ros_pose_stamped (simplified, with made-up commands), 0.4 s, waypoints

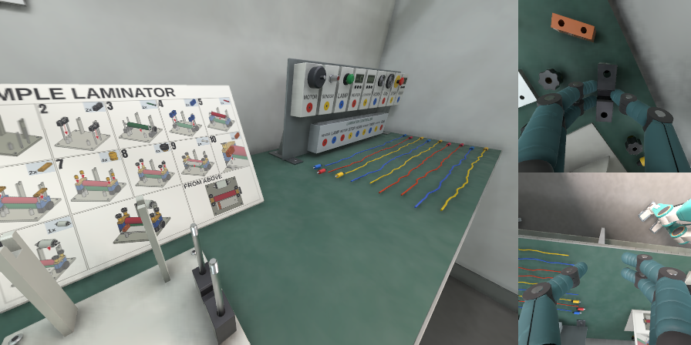R 384 -380 232, 1 1 -100, -71 70 0, 45, tips 0 -32 146, 12 30 146, -12 30 146. L 501 520 36, -1 13 -99, 100 5 0, 16, tips 0 17 145, 12 -16 147, -12 -17 146. Base. Head 0 26. Camera 200 0 267, 90 0 -44, 0 -100 0
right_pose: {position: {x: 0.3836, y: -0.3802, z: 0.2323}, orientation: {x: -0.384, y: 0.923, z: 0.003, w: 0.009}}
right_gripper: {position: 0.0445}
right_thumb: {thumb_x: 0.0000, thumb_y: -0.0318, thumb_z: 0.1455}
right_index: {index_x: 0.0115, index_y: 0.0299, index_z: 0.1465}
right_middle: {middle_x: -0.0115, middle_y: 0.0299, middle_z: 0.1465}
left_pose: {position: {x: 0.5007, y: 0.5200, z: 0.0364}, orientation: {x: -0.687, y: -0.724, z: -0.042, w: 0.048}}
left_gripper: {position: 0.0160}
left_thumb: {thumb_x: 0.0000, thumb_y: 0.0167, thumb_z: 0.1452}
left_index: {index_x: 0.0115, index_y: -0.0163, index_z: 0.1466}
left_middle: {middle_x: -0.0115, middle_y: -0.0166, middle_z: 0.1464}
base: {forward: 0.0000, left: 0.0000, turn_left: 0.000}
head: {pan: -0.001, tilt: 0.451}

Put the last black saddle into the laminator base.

right_pose: {position: {x: 0.3835, y: -0.3802, z: 0.2325}, orientation: {x: -0.384, y: 0.923, z: 0.003, w: 0.010}}
right_gripper: {position: 0.0454}
right_thumb: {thumb_x: 0.0000, thumb_y: -0.0321, thumb_z: 0.1453}
right_index: {index_x: 0.0115, index_y: 0.0302, index_z: 0.1465}
right_middle: {middle_x: -0.0115, middle_y: 0.0302, middle_z: 0.1465}
left_pose: {position: {x: 0.5006, y: 0.5201, z: 0.0441}, orientation: {x: -0.686, y: -0.725, z: -0.043, w: 0.047}}
left_gripper: {position: 0.0000}
left_thumb: {thumb_x: 0.0000, thumb_y: 0.0027, thumb_z: 0.1392}
left_index: {index_x: 0.0115, index_y: -0.0049, index_z: 0.1420}
left_middle: {middle_x: -0.0115, middle_y: -0.0051, middle_z: 0.1419}
head: {pan: -0.002, tilt: 0.451}
